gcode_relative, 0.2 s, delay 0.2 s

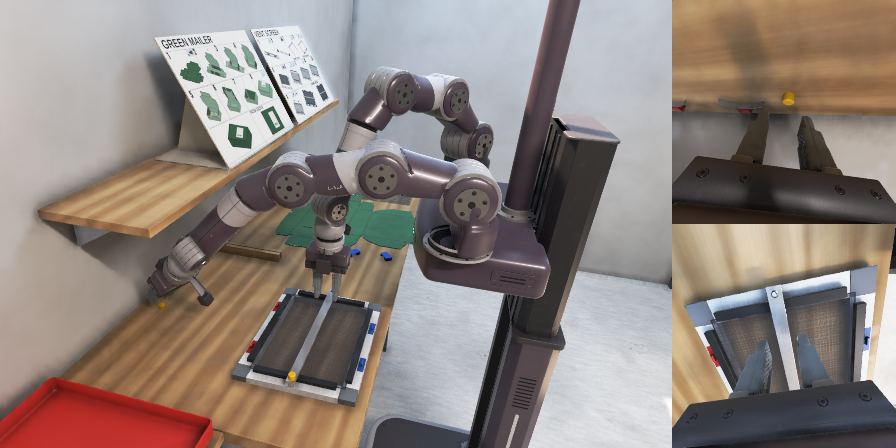R 333 123 67, 0 0 -100, -100 0 0, 33. L 717 218 45, 61 -25 -75, 37 93 -1, 37. Base. Camera 109 981 681, 21 -87 -44, -97 -26 4

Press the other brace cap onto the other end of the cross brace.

T2 G91 G1 X1.1 Y0.1 Z-8.2 A0.0 B-0.5 C-0.1 S36.9
